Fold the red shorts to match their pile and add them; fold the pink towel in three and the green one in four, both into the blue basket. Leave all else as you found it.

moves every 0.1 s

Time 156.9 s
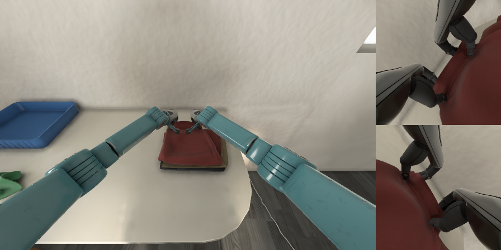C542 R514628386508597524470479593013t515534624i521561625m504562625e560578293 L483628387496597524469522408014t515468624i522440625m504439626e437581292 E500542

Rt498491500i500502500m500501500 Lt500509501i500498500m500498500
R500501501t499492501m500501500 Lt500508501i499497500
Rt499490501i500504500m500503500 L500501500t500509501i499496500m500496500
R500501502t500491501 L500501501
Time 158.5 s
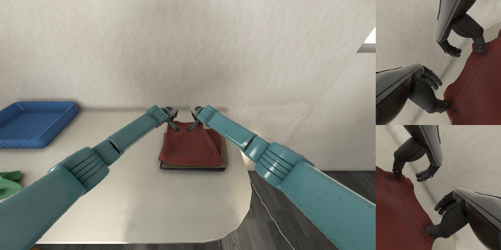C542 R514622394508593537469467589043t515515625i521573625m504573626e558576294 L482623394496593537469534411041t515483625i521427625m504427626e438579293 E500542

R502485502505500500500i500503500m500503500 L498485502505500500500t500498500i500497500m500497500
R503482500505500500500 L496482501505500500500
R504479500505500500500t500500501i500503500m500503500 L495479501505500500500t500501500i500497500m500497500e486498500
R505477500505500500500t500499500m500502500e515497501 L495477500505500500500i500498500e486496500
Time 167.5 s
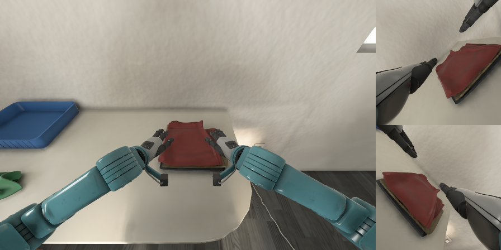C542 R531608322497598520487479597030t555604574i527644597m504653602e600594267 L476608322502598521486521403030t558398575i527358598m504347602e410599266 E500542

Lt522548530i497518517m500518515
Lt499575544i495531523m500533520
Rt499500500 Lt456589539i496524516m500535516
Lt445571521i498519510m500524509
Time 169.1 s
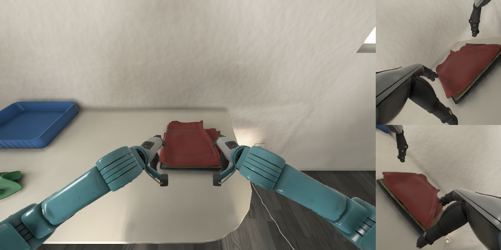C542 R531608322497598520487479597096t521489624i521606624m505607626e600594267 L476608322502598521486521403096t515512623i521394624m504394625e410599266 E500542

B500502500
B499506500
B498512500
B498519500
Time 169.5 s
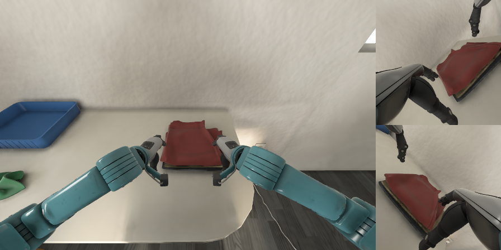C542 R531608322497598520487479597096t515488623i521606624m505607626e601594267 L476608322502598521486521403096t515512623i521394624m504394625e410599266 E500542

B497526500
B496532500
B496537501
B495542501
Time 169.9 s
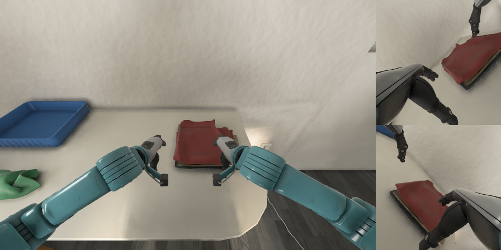C542 R531608322497598520487479597096t515488623i521606624m505607626e602594267 L476608322502598521486521403096t515512623i521394624m504394625e412599267 E500542

B494547500
B494552500
B493557500
B493561501
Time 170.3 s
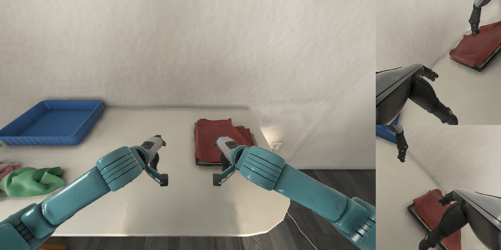C542 R531608322497598520487479597096t515488623i521606624m505607626e604594267 L476608322502598521486521403096t515512623i521394624m504394625e413599267 E500542

B492563501
B492566500
B492568500
B492570501
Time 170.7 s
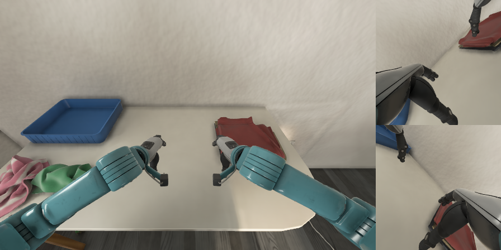C542 R531608322497598520487479597096t515488623i521606624m505607626e604594267 L476608322502598521486521403096t515512623i521394624m504394625e414599267 E500542

B491571501
B491571500
B492571500
B492570501
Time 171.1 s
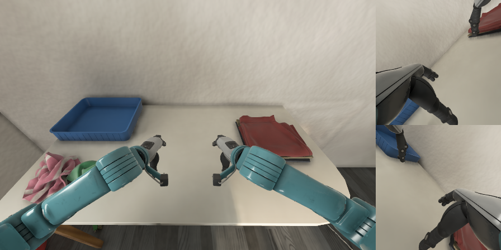C542 R531608322497598520487479597096t515488623i521606624m505607626e604594267 L476608322502598521486521403096t515512623i521394624m504394625e414599267 E500542

B492568501
B492566500
B492564500
B492561500
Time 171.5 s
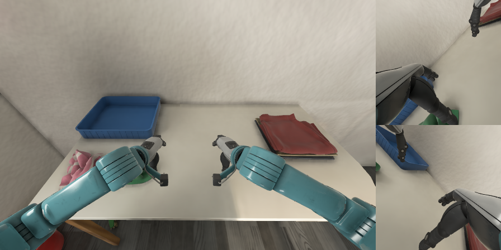C542 R531608322497598520487479597096t515488623i521606624m505607626e604594267 L476608322503598521486521403096t515512623i521394624m504394625e413599267 E500542

B493558501
B494554501
B494549500
B495543500
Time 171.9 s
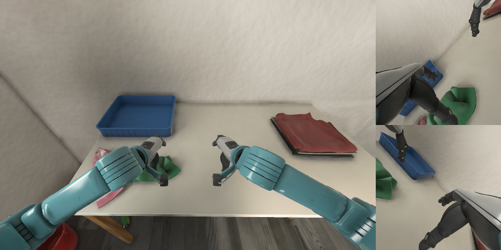C542 R531608322498598520487480597096t515488623i521606624m505607626e603594267 L476608322503598521486521403096t515512623i521394624m504394625e412599266 E500542

B495538500
B496533500
B497527500
B498520501
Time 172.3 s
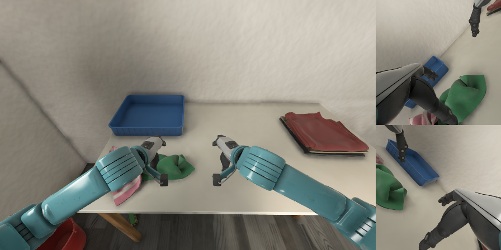C542 R531608322498598520487479597096t515488623i521606624m505607626e602594267 L476608322503598521486521403096t515512623i521394624m504394625e411599266 E500542

B498514500
B499508500
hold
hold
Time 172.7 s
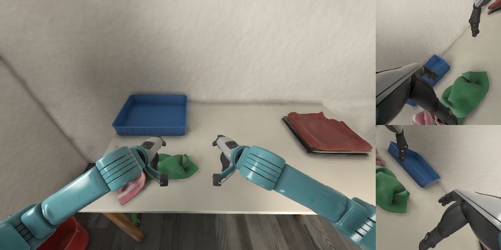C542 R531608322498598520487479597096t515488623i521606624m505607626e601594267 L476608322503598521486521403096t515512623i521394624m504394625e410599266 E500542

hold
hold
hold
L490503497498500500500t500499500
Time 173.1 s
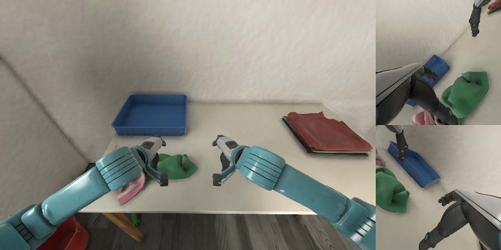C542 R531608322497598520487479597096t515488623i521606624m505607626e600594267 L476608322503598520486521403096t515512623i521394624m505394625e410599266 E500542

L480506493496500500500t500492502i500505501m500503500
L475508491495500501500t500494501i500502501m500502500
L476508491495501501500t500493501i500506501m500505500
L478509492495501501500t500496500i500506500m500505500
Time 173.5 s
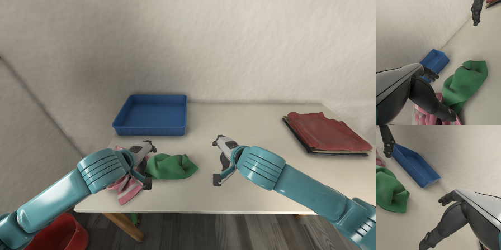C542 R531608322497598520487479597096t515488623i521606624m505607626e600594267 L466612318502599514485514402091t515504624i521400626m505398625e401597261 E500542

L478508492496500500500t500495500m500507500
L479508492495500500500t500496500i500504500
L481509492495500501500t500495500i500505500m500505500
L483509492495500501500t500495500i500505500m500505500
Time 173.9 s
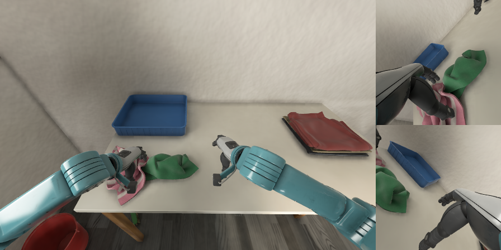C542 R531608322497598520487479597096t515488623i521606624m505607626e600594267 L458616315501600507485507401078t515499624i521407625m505405625e393594255 E500542

L484509491495500500500t500495500i500504500m500505500
L485509491497500500500t500495500i500505500m500505500
L486509492t500495500i500505500m500505500
L487509492499499501500t500496500i500505500m499505500
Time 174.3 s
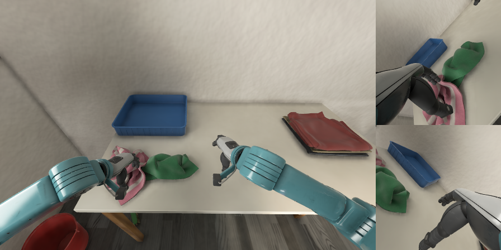C542 R531608322497598520487479597096t515488623i521606624m505607626e600594267 L451619311501600503485503401066t515493624i521413625m505411625e387590249 E500542

L488509491t500496500i500505500m499505500
L488509491499499500500t500496500i500504500m500505500
L488510491t500496500i500505500m500505500e487488487
L489510491499499500500t500496500i500504500m500505500
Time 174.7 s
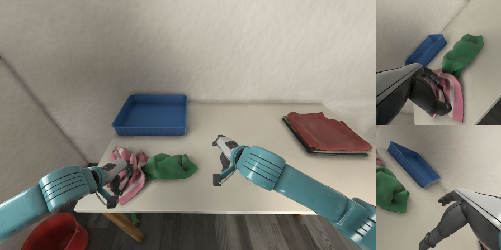C542 R531608322497598520487479597096t515488623i521606624m505607626e600594267 L446623307500600502487502401056t515488624i521419625m504417625e382586243 E500542

L490510492t500496500m500501500
L490510492499499500500t501483498i500511499m500505499
L491511491t500497500i500505500m500505500
L493511491t500498500i500503500
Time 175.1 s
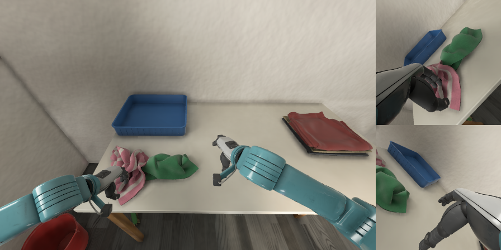C542 R531608322497598520487479597096t515488623i521606624m505607626e600594267 L442628303500600501488501401040t516479624i521426625m504423625e378583238 E500542

L495509492499499500500m500501500
L497505495t500494500i500504500
L499502499t499500500i500499500m500502500
Lt500501500i500499500
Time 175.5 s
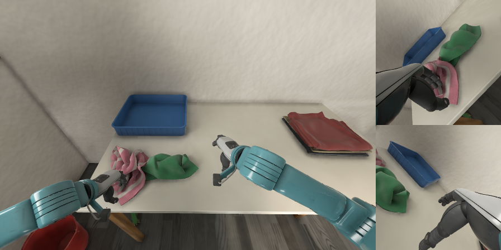C542 R531608322497598520487479597096t515488623i521606624m505607626e600594267 L441630302501600500489500401038t515478624i521427625m504424625e377581236 E500542

Lt500503500
hold
L501503499500502500500
L503509499500505500500
L504513499500506501500
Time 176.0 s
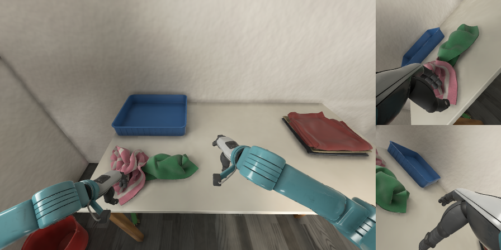C542 R531608322497598520487479597096t515488623i521606624m505607626e600594267 L442631301500600500485500401040t515480624i521426625m504425625e377582235 E500542

L504513499500507500500
L502511499500506500500
L500510499
L500508499
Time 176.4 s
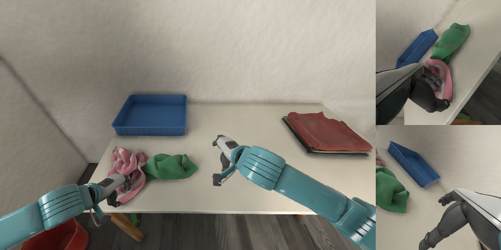C542 R531608322497598520487479597096t515488623i521606624m505607626e600594267 L443636301500600500478500403040t515480624i521426625m504425625e378582235 E500542

L501507500
L501506499m500500501
L500505499
Lt500499500m500498501
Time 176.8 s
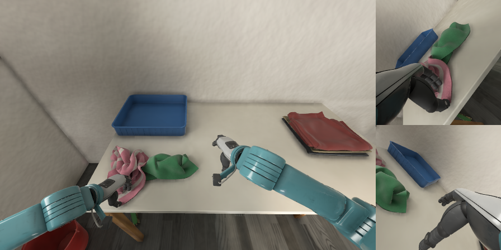C542 R531608322497598520487479597096t515488623i521606624m505607626e600594267 L443637302500600501478501403039t515480624i521426625m504427624e378583234 E500542

Lt500491499i500506499m501501501
Lt501483497i500511498m501503500
Lt502479495i500514497m501505500
Lt502479493i499513496m500508499
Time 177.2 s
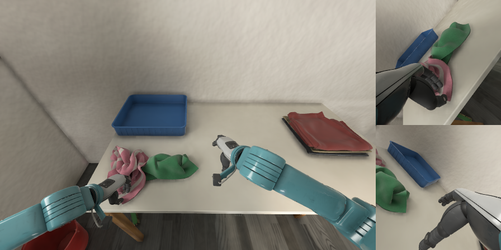C542 R531608322497598520487479597096t515488623i521606624m505607626e600594267 L443637302500600501478501403018t516465622i521436623m504429623e378583234 E500542

Lt501490497i499507499m500507500
Li500503500m500505501
Lt498519506i501489504m500498503
Lt498516506i501491503m500496503
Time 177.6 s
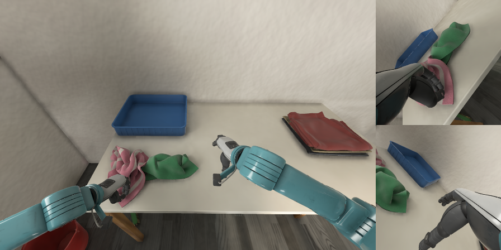C542 R531608322497598520487479597096t515488623i521606624m505607626e600594267 L443637302500600501478501403007t517459620i521441623m504435623e378583234 E500542

Lm500499503
Lt500502501i500501500m500501502
Lt501492498i500504499m500499501
Lt501485496i499508498m500501500
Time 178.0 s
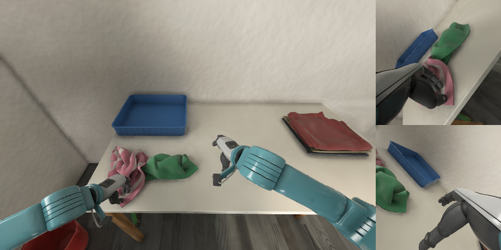C542 R531608322497598520487479597096t515488623i521606624m505607626e600594267 L443637302500600501478501403015t516466623i521437624m504436623e378583234 E500542

Lt501484496i499509498
Lt502481493i499512496m500504499
Lt502482492i500512496m500506499
Lt501488494i500509496
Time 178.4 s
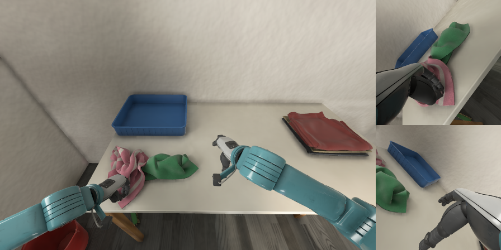C542 R531608322497598520487479597096t515488623i521606624m505607626e600594267 L443637302500600501478501403000t516452619i521444623m504440622e378583234 E500542

Lt499516505i501495502m500498503
Lt499514505i500497502m500498504
Lm500499503
Lt500502502i500501501m500500503
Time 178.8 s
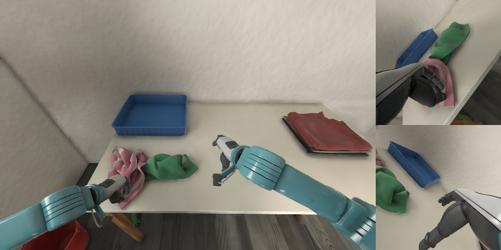C542 R531608322497598520487479597096t515488623i521606624m505607626e600594267 L443637302500600501478501403008t515464624i521441625m504442623e378583234 E500542

Lt500500501i500501500m500499502
Lt502488496i500507497m500500501
Lt503477491i499514495m500504499
Lt503476489i499514494m500506498
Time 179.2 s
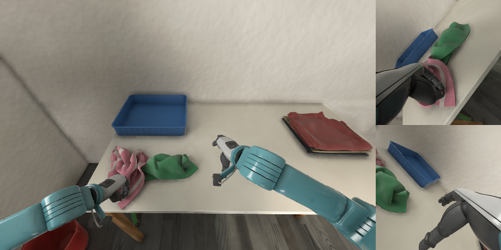C542 R531608322497598520487479597096t515488623i521606624m505607626e600594267 L443637302500600501478501403000t515454621i521446624m504445622e378583234 E500542

Lt503480490i499513494
Lt503483491i499513494
Lt500509504i500497502m500495504
Lt501500500i500502499m500497502
Lt501508503i501498501m500496503
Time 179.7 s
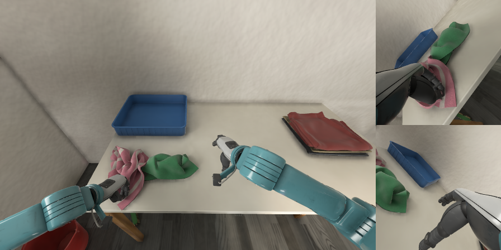C542 R531608322497598520487479597096t515488623i521606624m505607626e600594267 L443637301500600500478500403000t515457623i520445624m504446622e378583235 E500542

Lt501500502i501502501m500500503
L500503499t500501502
Lt500497501i500504501
Lt500495500i500505500m500496502
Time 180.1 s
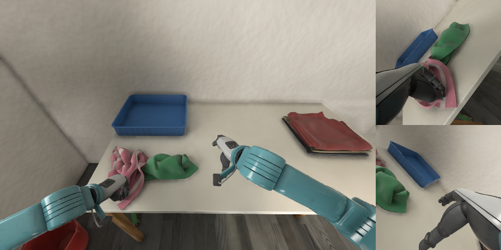C542 R531608322497598520487479597096t515488623i521606624m505607626e600594267 L443637302500600501478501403000t515458625i521446626m504448623e378583235 E500542

Li500507499
Lt501489496i499509497m500501501
Lt503475488i498518492m500506499
Lt506461479i496527486m500512496
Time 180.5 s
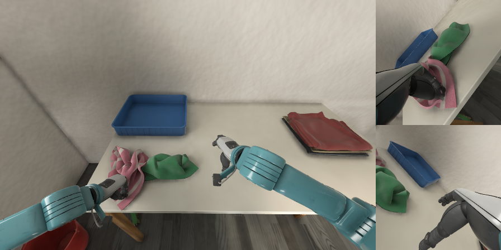C542 R531608322497598520487479597096t515488623i521606624m505607626e600594267 L443637302500600501478501403000t512455624i520450626m504449623e378583235 E500542

Lt508461478i497528484m501511495
hold
Lt508464479i497524486
hold
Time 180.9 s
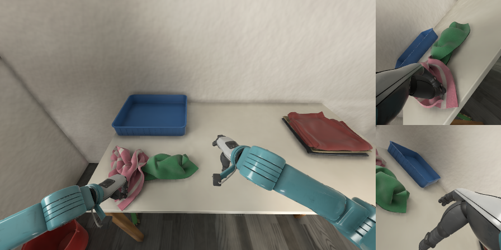C542 R531608322497598520487479597096t515488623i521606624m505607626e600594267 L443637302499600501478500403000t514452624i522453624m507450623e378583235 E500542

hold
L500499499
L500495499
L501491501
L501488502
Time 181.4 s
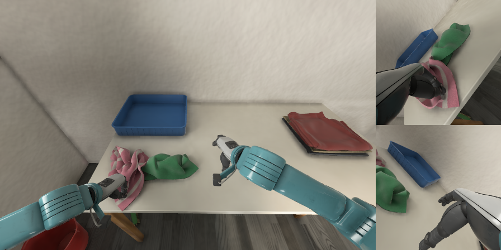C542 R531608322497598520487479597096t515488623i521606624m505607626e600594267 L443635301500600500478500402000t514452624i522453624m508449624e378582235 E500542

L500486505
L500486507
L501485510
L502485512
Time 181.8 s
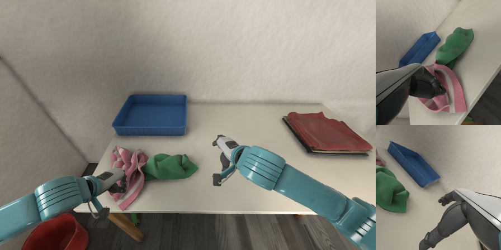C542 R531608322497598520487479597096t515488623i521606624m505607626e600594267 L443629304500600500478500402000t514452624i522453624m508448624e377581238 E500542

L503484515t503488495i498507497m497505499
L503484515t503490495i499506497m496504499
L502490510t503487492i499508496m497505498
L501496504t503494496i500504498m499502499
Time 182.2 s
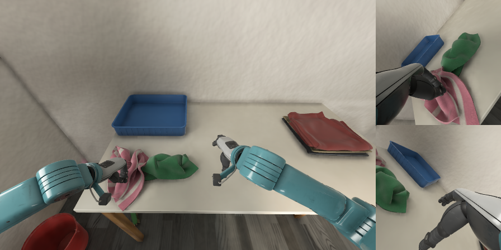C542 R531608322497598520487479597096t515488623i521606624m505607626e600594267 L444623310500600500478500402000t513452623i523453624m503448625e379582243 E500542

Lt502495497i500503499
Lt501500499i500499501m500499501
Lt501502500i500498501m500498501
B496500500
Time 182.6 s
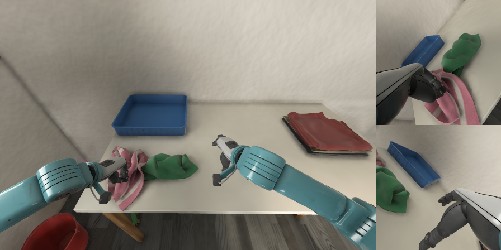C542 R531608322497598520487480597096t515488623i521606624m505607626e600594267 L444623310500600500478500402000t513454622i523451625m503447625e379583243 E500542

Lt501501500 B484499499
B469499499
Li501499500 B456499498
Lt501501500 B449500498
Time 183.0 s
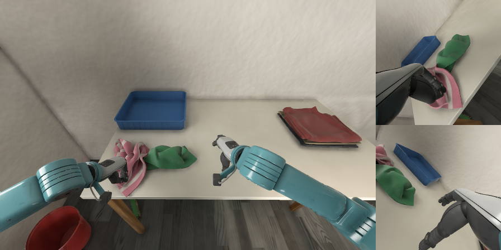C542 R531608322497598520487480597096t515488623i521606624m505607626e600594270 L444623310500600500478500402000t512455622i523452625m503446626e379583246 E500542

Lm500501500 B449500498
Li501497501 B457499498
B470499499
B486500500
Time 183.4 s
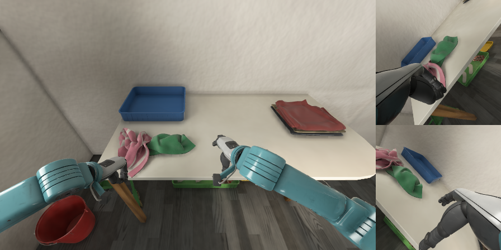C542 R531608322497598521487479597096t515488623i521606624m505607626e600594269 L444623310500600500478500402000t512456622i523453625m503447626e379583245 E500542

hold
hold
Lm500501499
hold
